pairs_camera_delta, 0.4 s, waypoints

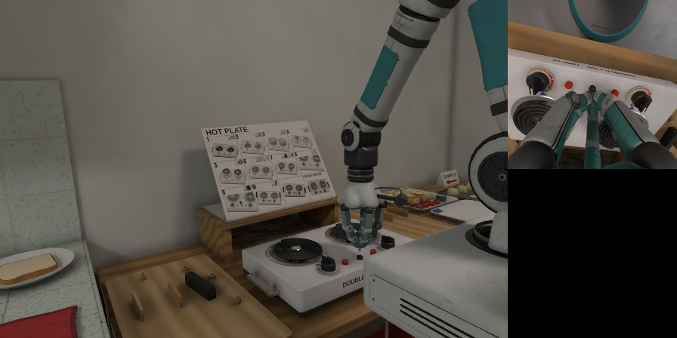R 257 172 821, 5 98 18, -98 1 22, 2, tips 0 -8 147, 7 -2 149, 5 7 149, -5 9 149, -10 -3 147. Base. Camera 446, -5 -98 -18

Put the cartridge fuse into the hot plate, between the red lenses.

position x=+0 y=+3 z=-1 grip=-2 thumb thumb_x=+0 thumb_y=+6 thumb_z=-3 index index_x=-7 index_y=+3 index_z=-4 middle middle_x=-6 middle_y=-9 middle_z=-6 ring ring_x=+7 ring_y=-7 ring_z=-5 little little_x=+6 little_y=+2 little_z=-3 | base forward=+0 left=+0 turn_left=+0.0
